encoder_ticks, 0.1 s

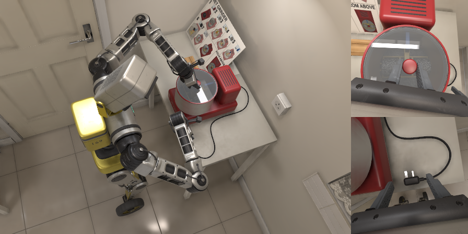R joints 57 36 -74 130 -135 101 84, 373 -101 97, 38 0 -93, -1 -100 -1, 76. L joints 101 34 -92 114 -109 79 69, 480 69 242, 51 -11 -85, -22 -97 -1, 31. Torso joints 471. Base. Camera -37 -620 1491, 24 39 -89, 92 -39 7
2700,2458,1209,3527,508,3201,2999,76,3200,2433,1003,3340,806,2943,2838,31,471,0,0,2048

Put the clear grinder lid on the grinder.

2692,2459,1192,3536,471,3197,3010,76,3197,2434,1000,3340,804,2941,2837,1,470,0,0,2048
